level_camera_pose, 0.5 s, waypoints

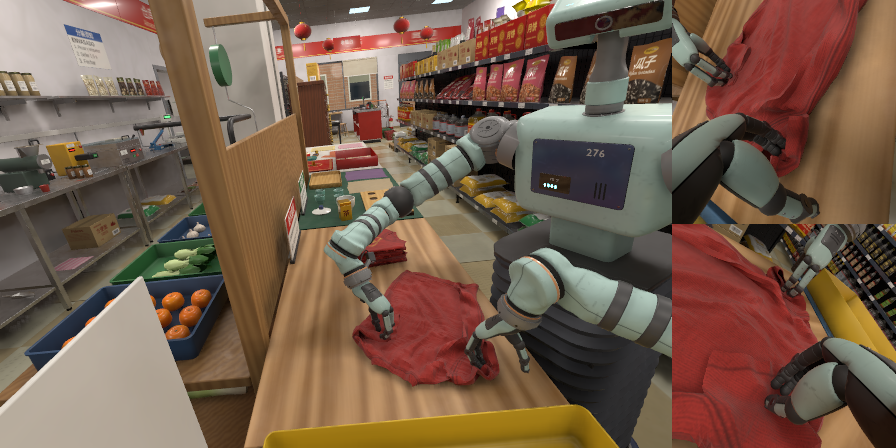R 51 499 576, 0 100 0, 57 -1 -82, 8, tips 13 30 104, 17 50 105, 4 52 105. L 257 487 446, 23 95 -21, 80 -30 -52, 60, tips 12 -3 105, 18 -76 105, 3 -76 105. Base. Camera 1333, -4 37 93, 99 10 0
R513625394500600500557499418008t500500500i500500500m500500500 L564622361523595479580470448060t500500500i500500500m500500500 B500500500

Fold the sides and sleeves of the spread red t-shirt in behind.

R513625394500600500557500418011t500498500i500501500 L568622359523595479581469449060t500499500
